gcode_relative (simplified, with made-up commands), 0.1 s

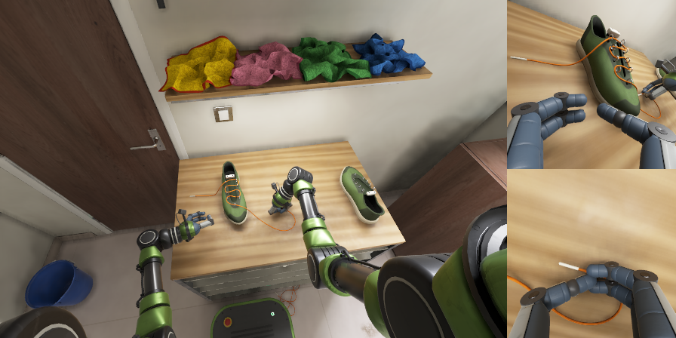R 516 -194 881, 1 0 -100, 36 -93 0, 0, tips 0 -3 126, 12 3 129, -12 2 128. L 508 124 954, 65 -57 -50, -40 -82 41, 13, tips 0 15 129, 12 -14 131, -12 -15 131. Base. Camera 107 -11 1787, 59 -9 -80, -15 -99 0

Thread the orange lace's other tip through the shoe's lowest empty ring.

T1 G91 G1 X1.0 Y1.0 Z12.2 A0.1 B-0.8 C0.0 S0.0
T2 G91 G1 X0.0 Y0.0 Z0.0 A0.0 B0.0 C0.0 S13.0
